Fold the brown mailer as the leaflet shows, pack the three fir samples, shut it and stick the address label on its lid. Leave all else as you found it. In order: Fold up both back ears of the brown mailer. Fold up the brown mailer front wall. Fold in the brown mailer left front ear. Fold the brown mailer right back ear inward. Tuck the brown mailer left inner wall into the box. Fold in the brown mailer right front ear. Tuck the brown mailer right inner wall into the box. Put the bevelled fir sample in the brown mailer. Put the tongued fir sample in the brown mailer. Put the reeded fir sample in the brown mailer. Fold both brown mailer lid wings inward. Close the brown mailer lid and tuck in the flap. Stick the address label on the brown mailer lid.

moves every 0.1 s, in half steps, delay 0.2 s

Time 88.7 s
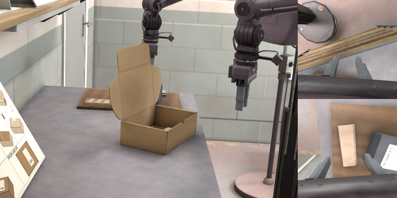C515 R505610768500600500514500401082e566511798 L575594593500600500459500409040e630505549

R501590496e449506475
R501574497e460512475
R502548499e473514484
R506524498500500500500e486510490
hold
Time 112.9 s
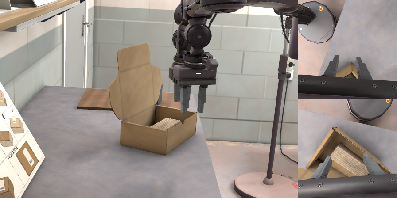C515 R534606638500600500529500404076e585509685 L537594574500600500405500468040e543505505

hold
hold
hold
hold
hold
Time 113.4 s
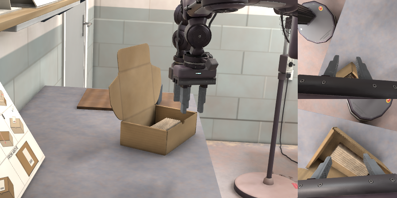C515 R533606638500600500529500404076e584509684 L537594574500600500405500468040e543505505

hold
R511484528493492504493 L479488511502508499500
R523468556489482510500 L453478522506518498500e490480514
R529458579484476514500 L436468534508524497500e485472524
R534454590479474513493 L423462541510528499500e484478527
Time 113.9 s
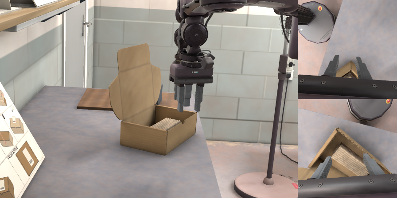C515 R535604642498600497533498406076e586509688 L533593576501600502404501472040e543505505

R535452592479472513493 L417462541511530496500e481476532
R532452588480470515493 L415462537511530496500e479466543
R525452587480470515493 L415462535510530499500e476468553
R514454584480472515493 L415462537510530499500
R492460577480472515493 L416462539510532499500
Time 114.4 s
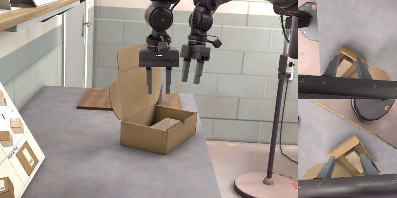C515 R542592666488596477557488419055e611502714 L511583586506599510400506499040e539497513

R467466570480470515493 L416464539510532499500
R441470562482470515493 L415464537509530497500
R423476553481472513495 L417466534509528497500
R415484543479472513500e408498447 L421472535512528498500e481486614
R420490533482474515500e401502432 L431484534510528499500e490492626
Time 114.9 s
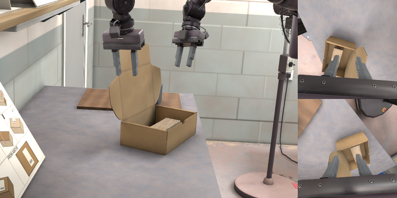C515 R531581687485587453581483443040e616500718 L485572598514597517405508532040e531491536

R443510507489482512500e424516443 L460510526506518500500e495506592
R471536478 L494538519
R494530475 L510534505
R502508487
hold
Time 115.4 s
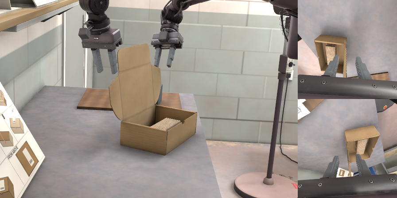C515 R517586688487581442589484457040e602503708 L475576605518596520411508545040e529491553

hold
hold
hold
R504500499 L506500500
R503500497
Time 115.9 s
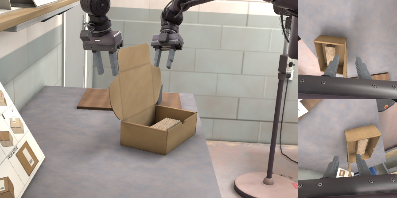C515 R517586688486581443589484456040e601504707 L475576604518596520411507544040e529492552

hold
hold
hold
R504516486 L509518501
R502530474 L511538502501500502500
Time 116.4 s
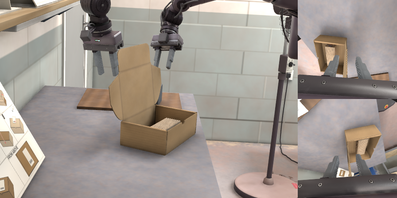C515 R517586688486581443589485456040e601504707 L475576604518596520411507544040e529492552

R498536469 L514546504
R496534470 L513544506
R499534473 L513540506
R499530479 L513534506
R500516487 L508518504
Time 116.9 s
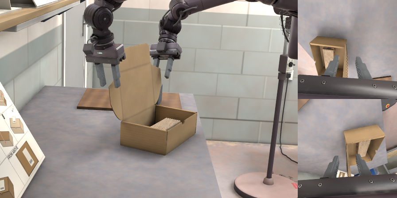C515 R516596680486581443589484456040e599510705 L478588606517596520411507544040e528498551

hold
hold
R506498498500500500494 L506498498500500500494
hold
R504498499
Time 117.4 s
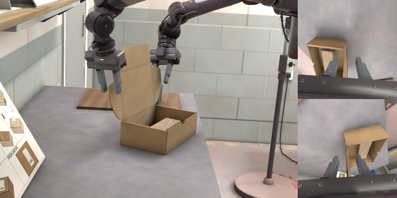C515 R515598679486581443589484456040e599511705 L478591606517596520411506544040e527500551

R504498501500500500494
L504498499500500500494
R504498501501500502494
R504498499 L504498501500500500494
R504498499500500500494
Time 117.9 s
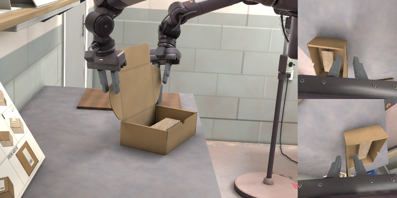C515 R515598679486581443589484456023e599511705 L478591606517596520411507544028e527500551

L506498498500500500494
R504498499500500500494
L504498499500500500494
R506498498500500500497
L506498500500500500497
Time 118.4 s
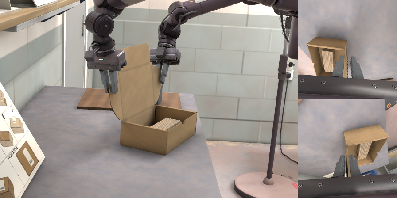C515 R515598679486581443589485456011e599511705 L478591606517596520411507544010e527500551

R504498499500500500497
L504498499500500500497
hold
hold
hold
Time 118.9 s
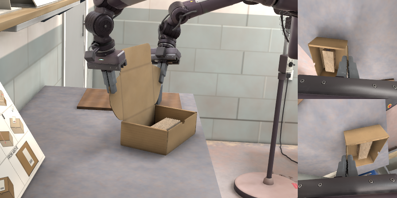C515 R515598679485581444589486456002e599511705 L478591606519596520411509544002e527500552

hold
L502498499502500506504
hold
R508498497
R509498497
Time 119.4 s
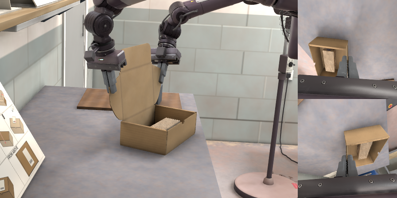C515 R515598679485581444589487456002e599511705 L478591606519596520411508544002e527500552

hold
hold
R508498497
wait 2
R515498493501516496500 L509498497499484504500
R520496489503534495500 L515496495500468506500
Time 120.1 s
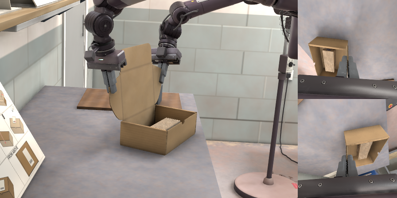C515 R515598679484581444589487456002e600511706 L478591606519596520411508544003e527500552

R523496486503538495500 L521496495500462506500
R522496484503538495500 L521496495500462506500
R518496483503538497500 L520496497502462506500
R516496484504538499500e529506516 L521498499502460506500e507504459
R515498482502538499500e521504512 L523498499502460506500
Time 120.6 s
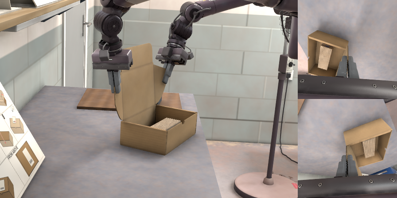C515 R519597677471583453574488433002e612514715 L482590605511597521402507519002e528501541

R514498480503538501500 L525496498502462506500
R514498480503536503500 L525498500502462506500
R514498480503536503500 L523500501502462506500
R512500479503536503500 L524500502502462506500
R512500479504536505500 L526500502502462506500
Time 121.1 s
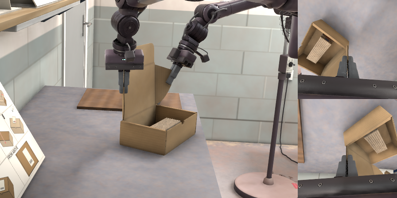C515 R523597672455584471545494411002e621515720 L487590605499597523402503482002e530502530

R511502477504536507500 L526502502504462505500
R509502478505536509500 L526504502504462505500
R509504478504536511500e477512487 L527504504504464507500
R508504478504536511500 L527504504504464507500
R506504479504536513500 L527504504507464508500e500502500
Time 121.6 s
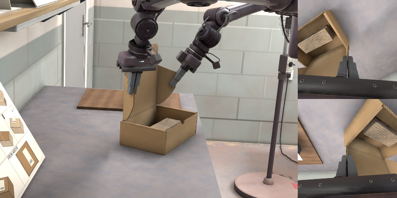C515 R526598667443582494511500401002e620519719 L494590605485596522415499448002e532504524

R506504479503536514500 L525506506507464508500
R506506479503534514500 L523506507510464509500
R504508480503534516500 L523508507511466509500
R504508480501534516500 L523508507511466509500
R506510479502532518500 L523510505512468511500
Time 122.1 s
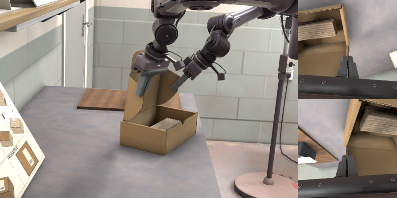C515 R527599662436575518475502403002e612526713 L500592607469593521438497421002e533506522

R509514482506522523500 L525516500515480518500
R514518485512510530500 L526522495517490526500
R517522488515502531500 L529524492517496530500
R516524490515500531500 L527526491517500530500e520520466
R513520496513498527500 L521524493513502525500
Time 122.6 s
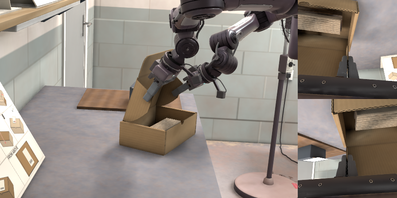C515 R529603657429559538453499412002e605535705 L505596607449583524459501409002e534511519

R509516497511498521500 L515520495509502520500
R508516497510500518500 L514518497508502516500
R508512497508500516500 L514514497507502515500
R506508498506498511500 L509508497
L504502499499500503500
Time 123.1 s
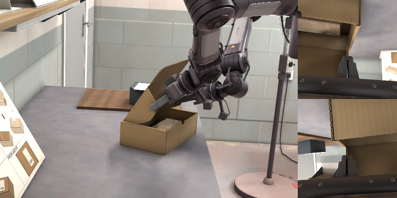C515 R531608656418536544453498412002e593527694 L510602605431565533459502409002e537514514

hold
hold
L502500499500500500538
hold
hold
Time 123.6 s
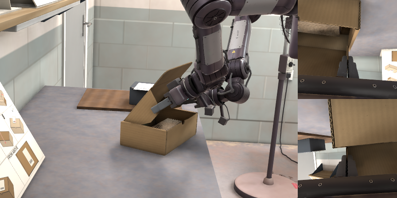C515 R532609656416531544453498412002e591528691 L511603605429562534458502409002e536513517

hold
L504500501
hold
hold
hold
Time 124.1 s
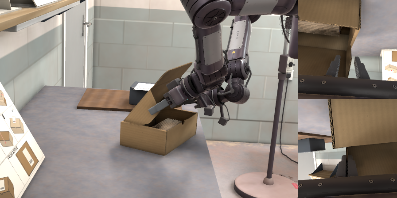C515 R532609656416531544453498412002e591528691 L510603605429562534458502409040e536514517

L508496497
L524480490e511506477
L540464480500500500510e527510455
L538460468496506499500e547508432
L523462463489516499500e568498414
L504470461484524497500e576494413
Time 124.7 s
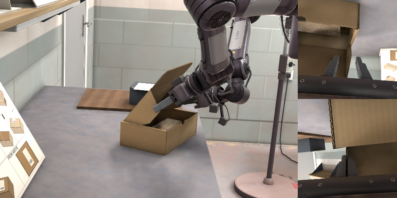C515 R532609656416531544453498412002e591528691 L515599603429562534458502409040e539514511

L490478463480528496500e571490430
L482480466477532495500e554484452
L478478474479532494500
L477472487479530494500
L478470497477530495500
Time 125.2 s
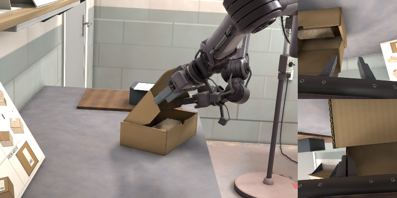C515 R532609655416531544453498412002e591528690 L514591592441571539436489424050e559512490

L478468510477530495500
L477464518479530494500
L478462522477530495500
L480462522477532495500
L483466525479532494500
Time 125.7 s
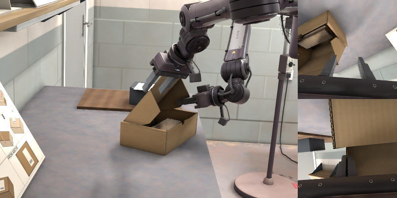C515 R532609655416531544453499412002e591527691 L508583592455580540418481446050e555509493

L489472529480530496500e453472554
L494476534478530497500e453466560
L501480535478530497500
L508488537479530494500
L513494540479532494500e462470574
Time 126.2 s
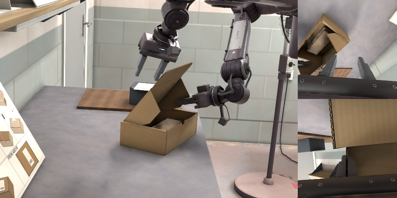C515 R532609655416531544453498412002e591528691 L503574601471590533405477480050e541501509

L519496544478532497500e465468577
L524500545478530497500e469472582
L524500547479530494500
L524500547479530494500
L526502546480532496500e488468595
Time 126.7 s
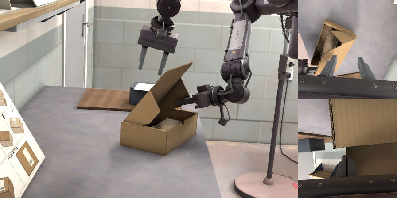C515 R532609655416531544453499412002e591528691 L507574611482596521403480510050e533494525

L525504544480530496500e498454594
L530506532482524498500e505458578
L537512517487518498500e503480554
L539524497493510498500e499502522
L537538485
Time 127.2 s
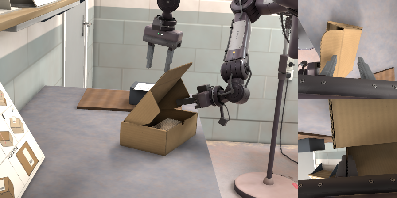C515 R532609655416531544453499412002e591528691 L513575622491599506409489540050e531485548

L528552484
R500496500 L516562492
L499560503504500505500
L486552509506500511500
L478546510507500515500
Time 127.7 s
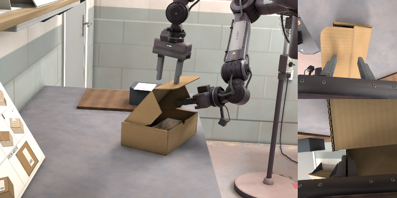C515 R532609655415530544454498411002e590528690 L520585621492600504411491544050e530488550

L474558511510498518500
L471560514510498518500
L476542510506500513500
L489526504503500508500
hold
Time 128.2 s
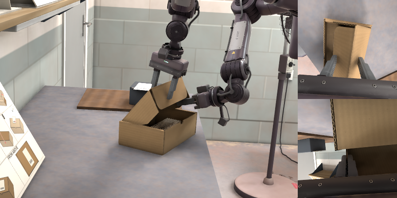C515 R532610656416532545453499412002e591528691 L515596624481598509413479544050e528495551

L504506499
hold
R503494497497498503522
hold
R503496497499498504500
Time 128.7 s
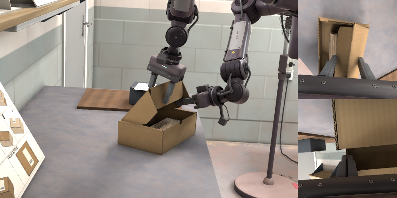C515 R532610656417532545452499412002e591529691 L513599625477597511414475544051e528496552

hold
hold
hold
hold
hold
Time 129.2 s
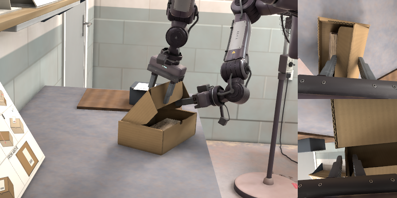C515 R532609655416531544453499412024e591528691 L513599625477597511414475544051e528496552

R506498498
R523490488
R546482480500500500506e511504513
R559476488505500496500e518504523
R559470507513500489500e529504537
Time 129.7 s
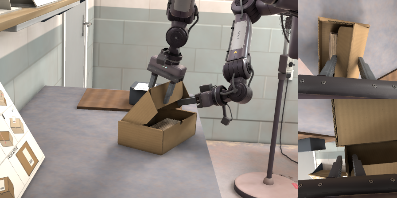C515 R535608654416531544453498412024e591528691 L513599625477597511414475544051e528496552

R551468533520500485500
R543468553525500481500 L503506497503498501500
R538468563529500480500 L509516495508498512500
R532468563529502480500 L516526490512498523500
R520474559528502478500 L521532489516500528500
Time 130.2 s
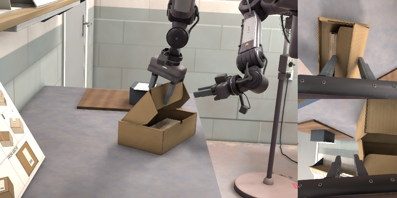C515 R549600661420534549455519413030e600528702 L513600625475596512414472543050e528496552

R504482556528500478500 L523534488517500530507
R482490553529500480500 L527534487517500530500e495546491
R462498549529500480500 L527532487515498525515e497554486
R448504545528500478500 L521522487503498501500e498532488
R438508542528500478500 L515510489489500479500e502508493
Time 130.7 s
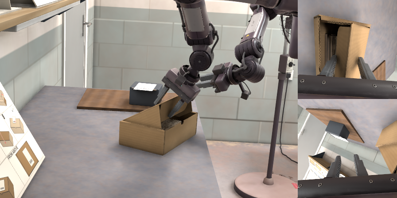C515 R549595677427535559462551423030e612527713 L519608622450583525426444538051e527504549

R436508543528500478500 L512504492485500469500e499494498
R436508543528500478500 L513504494485498467505
R437508544528500478500 L514506491483498468500
R436508543528500478500 L514504491482500466504
R436506541527500480500 L514506491482500466500
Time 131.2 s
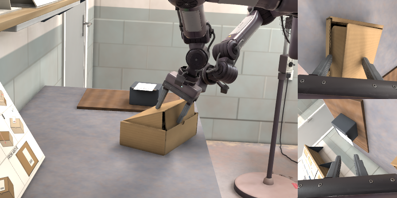C515 R532597689434532568476577441030e610530710 L523611620467593516417464542072e527506548

R438506540527500480500 L513508494485500467500
R443506538525500481500 L513516494486500471500
R454504532521500482500 L511524494488498477500
R474500517513500489500 L507526496493498485500
L505520496498500494494
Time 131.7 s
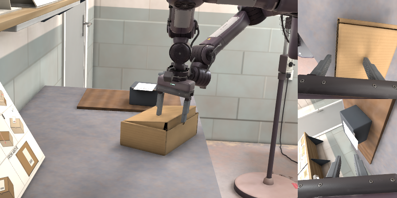C515 R514600701440525576492592463030e599530701 L525613619495600502411495545076e527507552

L505488496
R504498499 L503452497e501474496
L489424493e501456485
L475418481498500501494e502454476
L450442464e504466467
